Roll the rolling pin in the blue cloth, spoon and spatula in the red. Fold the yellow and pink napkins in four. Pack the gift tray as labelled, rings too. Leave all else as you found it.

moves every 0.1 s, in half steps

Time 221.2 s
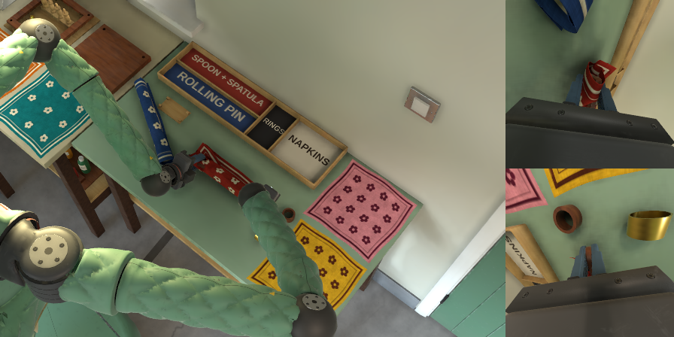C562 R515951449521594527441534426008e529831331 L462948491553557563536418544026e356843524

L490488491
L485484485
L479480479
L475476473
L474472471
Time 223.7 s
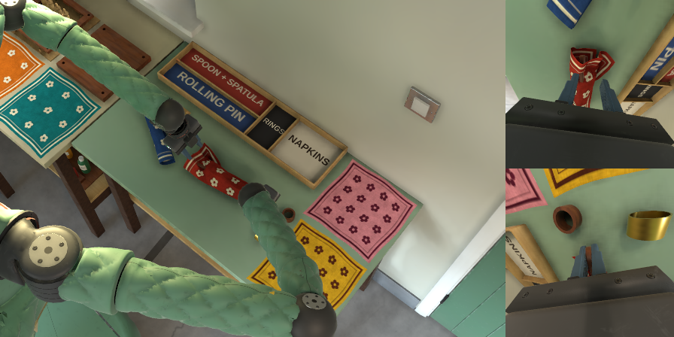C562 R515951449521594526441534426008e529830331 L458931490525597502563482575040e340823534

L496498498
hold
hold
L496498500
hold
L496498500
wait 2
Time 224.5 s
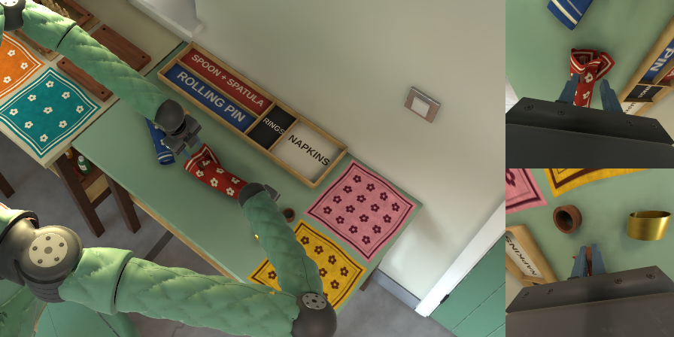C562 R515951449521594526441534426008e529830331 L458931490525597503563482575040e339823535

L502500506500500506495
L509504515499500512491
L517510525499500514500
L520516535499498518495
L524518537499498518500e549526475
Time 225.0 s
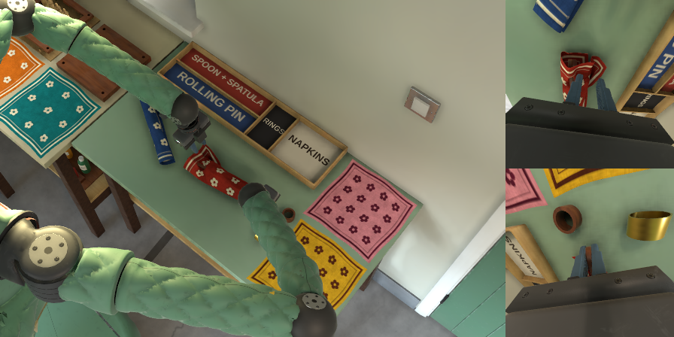C562 R515951449521594526441534426008e529830331 L462935496512599501564491576026e345825532

L524520537499498518496e550528473
L517522527499500516500e543532474
L509522519499500512500e539530476
L503524510500500508500
L500526504
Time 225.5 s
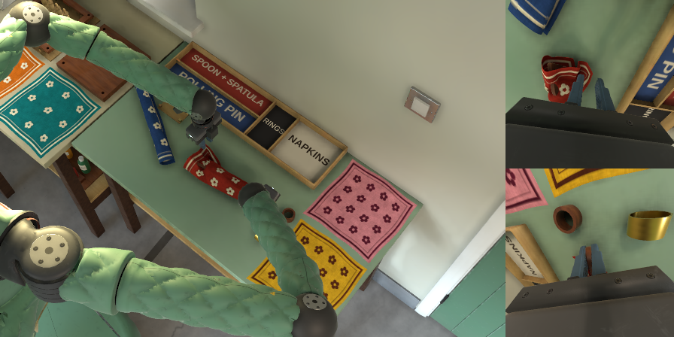C562 R515951449521594526441534426008e529831331 L466942503500600500565500576022e354830527

L498532498
L498532498500500498497
L498524500500500498497
L498516500
hold
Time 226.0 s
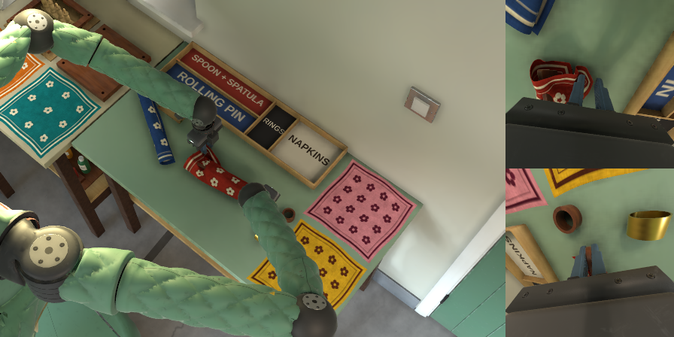C562 R515951449521594526441534426008e529831331 L466950502501600500565500576019e355836526

hold
L498496500502500500494
hold
hold
L496496500500500500495
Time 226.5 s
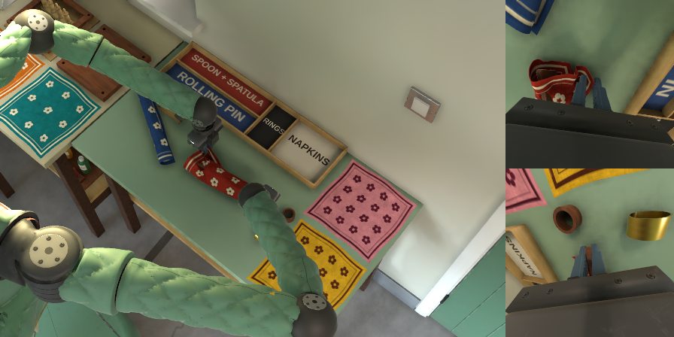C562 R515951449521594526441534426008e529831331 L466950502500600501565499576006e355836526

hold
hold
L498498498
L498498498500500500495
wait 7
L498494500
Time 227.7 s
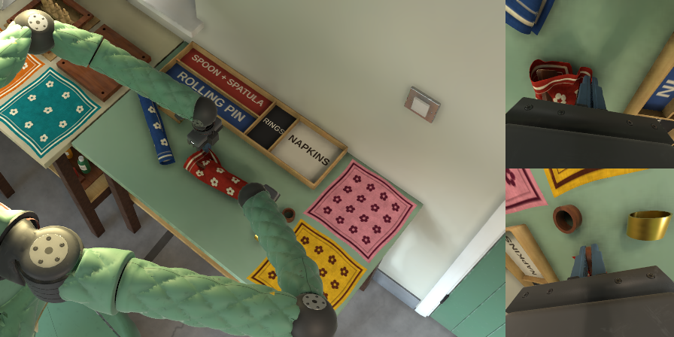C562 R515951449521594526441534426008e529831331 L466950502500600500565500576002e355836526

hold
hold
hold
L498490498
L496480498e510500495
L496468496e508490496
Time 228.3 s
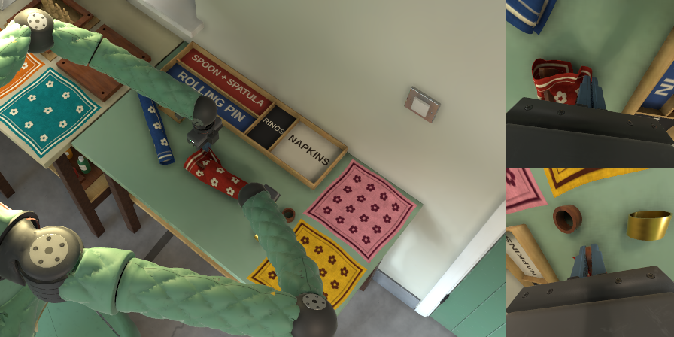C562 R515951449521594526441534426008e529831331 L466948502500600501565499576002e355835526

L494460496e506488498
L494458496e500488500
L494456494e500488500
L490458491502500498500e500478500
L487458489506500494500
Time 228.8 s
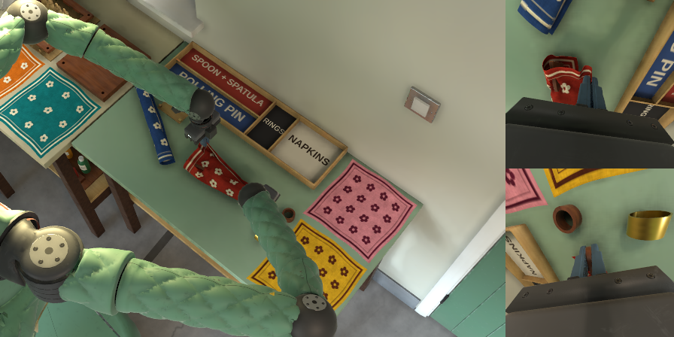C562 R515951449521594527441534426008e529831331 L465937501501600501565498576002e353827528

L485456485508500492500
L481456479508500492500
L481456481510500493500
L483462483510500493500
L485470487508498492500
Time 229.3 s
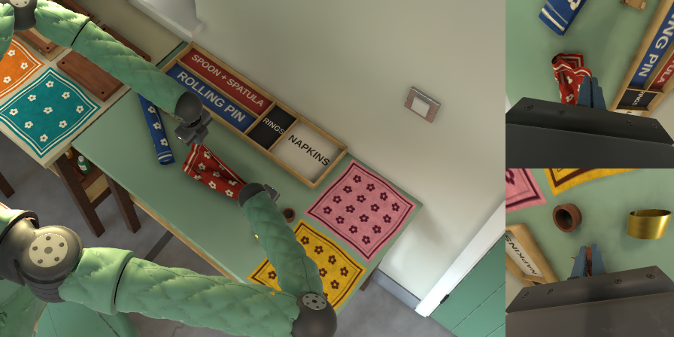C562 R515951450521594527441534427009e529830331 L462927496509599510564487576002e349816530

L488478491506498494500e504482496
L492488498504500496500e508490494
Le508508496
hold
hold
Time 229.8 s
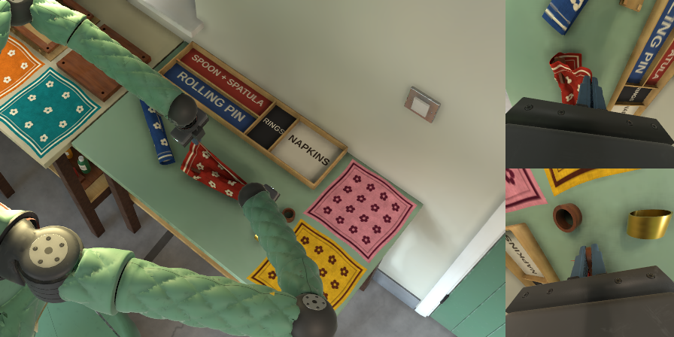C562 R515950450521594527441534426008e529830331 L461924495512598513563483575002e349812530

L494496500
hold
hold
hold
L500500502
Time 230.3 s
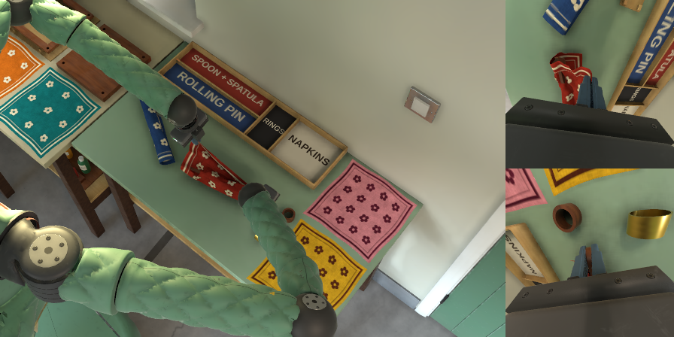C562 R515951450521594527441534426008e529830331 L460924495512598513563482575002e348812530

L502502502
L504504500
R500498498500500500510 L506506498
L506506498
R498496498500500500511 L506504498
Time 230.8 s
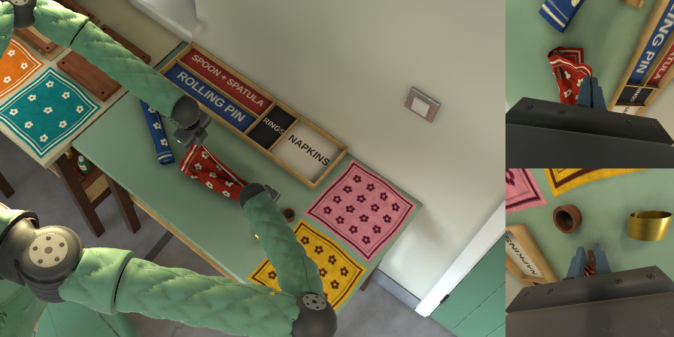C562 R515951449520594527441534426018e529830331 L462926495511598513563483575002e350814529

hold
hold
R494488496
R492478494
R490466491
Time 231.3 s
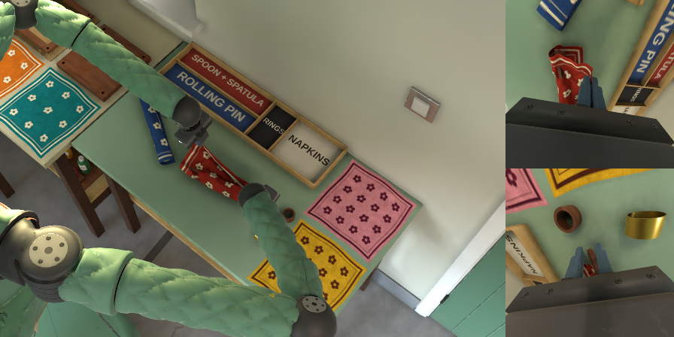C562 R515949449521594527441534427022e528830329 L463927495511598513563483575002e351815529

R489460489500500498504
R491462487
R492468492498500502510
R496478500494500508500
R498482504489500511506
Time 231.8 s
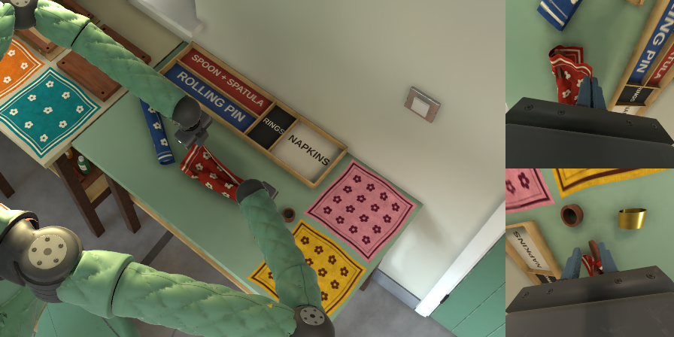C562 R513941447519595525441531426032e527828324 L463927495511598513563483575002e351815529

R501486510487502515500
R505488514485502517506
R505488518483500521500
R507486520481500523506
R507486522481500523500
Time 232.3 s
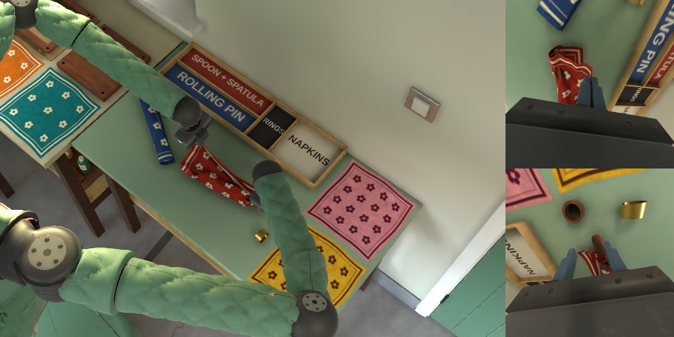C562 R515938451501599510436509423050e529827332 L463927495511598513563483575002e351815529

R507488522481502523506
R507490524479502523500e512498575
R507492524479500523507e510498577
R509490523481500521500e508500577
R507492520481500521506
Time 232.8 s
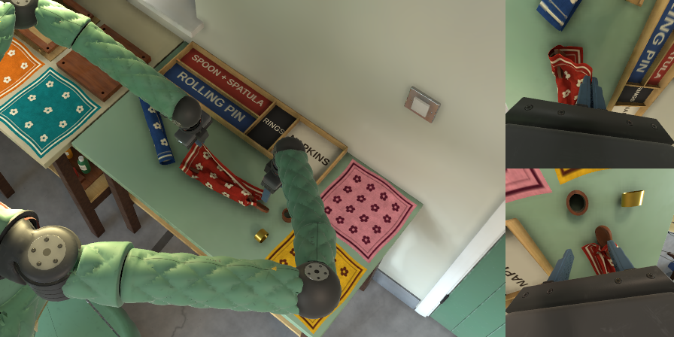C562 R518936458480598491437480425063e531826348 L463927495511598513563483575002e351814529

R505492518483500521500
R503492516485502519506
R501494510485502517500
R500496506489500513500
R500496502494500508500
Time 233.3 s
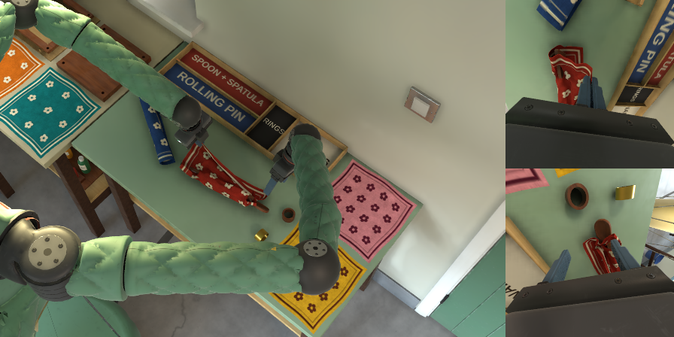C562 R519935462463590478442459430075e532828360 L463927495511598513563483575002e351815529

hold
hold
hold
R490498505494498502504 L496496498502500498500
R481500515488498505508 L494496496504500496500
